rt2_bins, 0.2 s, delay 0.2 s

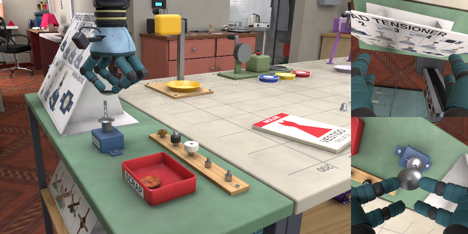R 455 8 110, 0 -1 -100, -34 94 -1, 21, tips 18 -18 109, 19 19 109, -19 14 106, -19 -14 107. L 498 313 329, 0 0 -100, 0 -100 0, 112, tips 19 66 131, 19 -66 131, -19 -66 131, -19 66 131. Camera 151 -556 272, 60 73 -32, 77 -63 0

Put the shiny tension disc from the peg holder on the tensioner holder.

0 128 128 127 128 128 128 240 128 128 128 128 128 128 128 128 128 128 128 128 128 128 128 128 128 128 0 128 128 128 128 128 128 128 128 128 128 128 128
